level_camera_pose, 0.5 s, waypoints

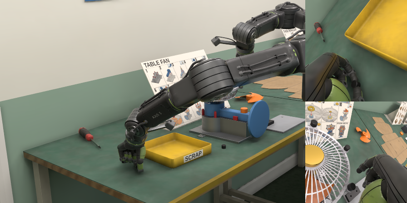R 319 359 1620, 1 100 1, 22 -1 98, 54, tips 15 -1 125, 15 94 126, 6 43 74, -10 40 66, -22 39 59. L -76 561 1295, -1 100 1, 30 1 -95, 2, tips 18 -34 106, 20 -57 107, 7 -45 63, -10 -43 56, -22 -42 51. Base. Camera 557, -1 25 97, 100 5 0
R580590655501600501522499598054t500500500i500500500m500500500r500500500l500500500 L481640574499600501530501405002t500500500i500500500m500500500r500500500l500500500 B500500500

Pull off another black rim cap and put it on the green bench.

R580590656501600500522499598054m500500499 L481641574500600500530501405000t501493497i500508496r500501500l501501500 B500500499
